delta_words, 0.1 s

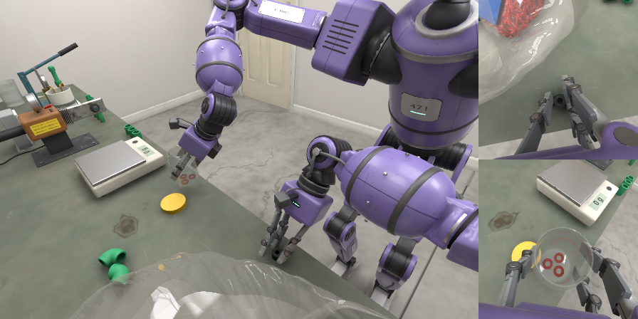R -207 445 612, -57 80 20, 31 -1 95, 76. L 52 505 350, -43 87 -25, -70 -14 70, 23. Camera 538, -4 58 82, 100 7 0

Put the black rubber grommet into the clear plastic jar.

R right 34 near 42 tipnear 1 ccw 9 close 12 L down 1 near 1 tipaway 0 close 11
